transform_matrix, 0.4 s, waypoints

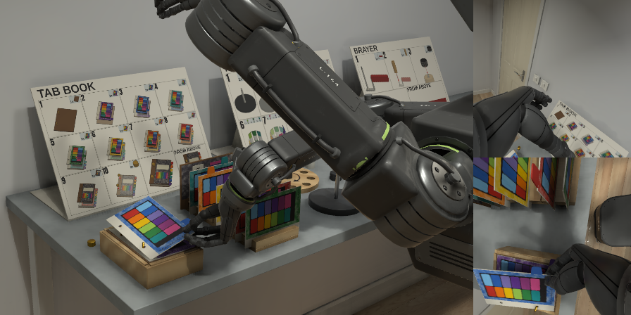R 546 118 79, 74 56 -37, -17 -37 -91, 0, tips 11 36 103, 17 43 105, 5 45 105, -10 36 101, -23 40 92. L 628 49 490, 66 -54 -53, -63 -77 0, 81, tips 13 10 103, 18 -89 104, 3 -90 105, -11 -90 102, -24 -88 86. Base. Camera -226 922 643, 60 -72 -35, -76 -65 4
right matrix: 0.651 -0.172 0.739 0.546 -0.737 -0.374 0.562 0.118 0.180 -0.911 -0.371 0.079; gripper: 0.000; thumb: 0.011 0.036 0.103; index: 0.017 0.043 0.105; middle: 0.005 0.045 0.105; ring: -0.010 0.036 0.101; little: -0.023 0.040 0.092
left matrix: 0.410 -0.634 0.655 0.628 -0.335 -0.773 -0.539 0.049 0.848 0.001 -0.530 0.490; gripper: 0.081; thumb: 0.013 0.010 0.103; index: 0.018 -0.089 0.104; middle: 0.003 -0.090 0.105; ring: -0.011 -0.090 0.102; little: -0.024 -0.088 0.086
base: 0.000 0.000 0.000

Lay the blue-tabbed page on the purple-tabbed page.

right matrix: 0.651 -0.172 0.740 0.546 -0.738 -0.370 0.563 0.117 0.177 -0.913 -0.368 0.094; thumb: 0.015 0.065 0.087; index: 0.016 0.020 0.093; middle: 0.004 0.035 0.099
left matrix: 0.409 -0.634 0.656 0.628 -0.335 -0.773 -0.538 0.049 0.848 0.000 -0.529 0.490
